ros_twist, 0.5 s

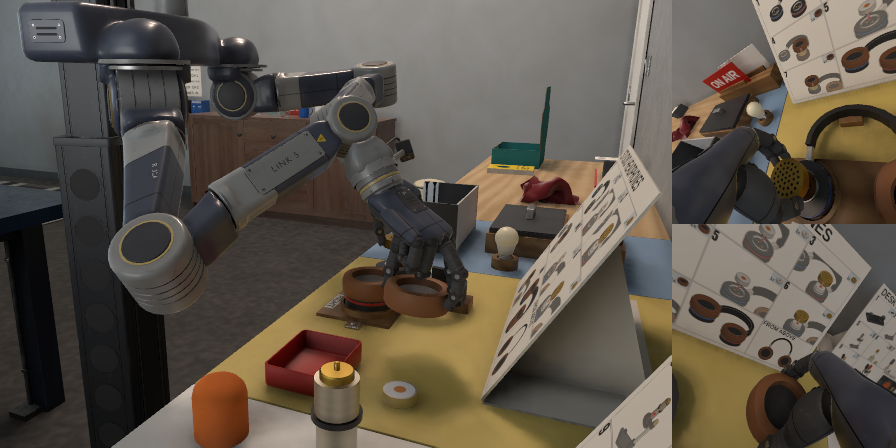R 495 -298 96, 0 0 -100, 87 -50 0, 84, tips 15 -4 125, 22 96 127, 6 93 126, -10 43 56, -22 42 51. L 451 -25 87, 0 -1 -100, -94 -35 0, 44, tips 17 -17 124, 23 -77 125, 5 -77 125, -10 -43 56, -22 -42 51. Base. Camera 492 -1017 373, -15 96 -26, 99 16 1

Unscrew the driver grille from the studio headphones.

right_twist: {linear: {x: 0.000, y: 0.000, z: -0.087}, angular: {x: 0.00, y: 0.00, z: 0.00}}
right_gripper: {position: 0.069}
right_thumb: {thumb_x: 0.000, thumb_y: 0.000, thumb_z: 0.000}
right_index: {index_x: 0.000, index_y: 0.000, index_z: 0.000}
right_middle: {middle_x: 0.000, middle_y: 0.000, middle_z: 0.000}
right_ring: {ring_x: 0.000, ring_y: 0.000, ring_z: 0.000}
right_little: {little_x: 0.000, little_y: 0.000, little_z: 0.000}
left_twist: {linear: {x: 0.024, y: 0.094, z: 0.078}, angular: {x: 0.00, y: 0.00, z: 0.00}}
left_gripper: {position: 0.029}
left_thumb: {thumb_x: 0.000, thumb_y: 0.000, thumb_z: 0.000}
left_index: {index_x: 0.000, index_y: 0.000, index_z: 0.000}
left_middle: {middle_x: 0.000, middle_y: 0.000, middle_z: 0.000}
left_ring: {ring_x: 0.000, ring_y: 0.000, ring_z: 0.000}
left_little: {little_x: 0.000, little_y: 0.000, little_z: 0.000}
cmd_vel: {linear: {x: 0.000, y: 0.000}, angular: {z: 0.000}}
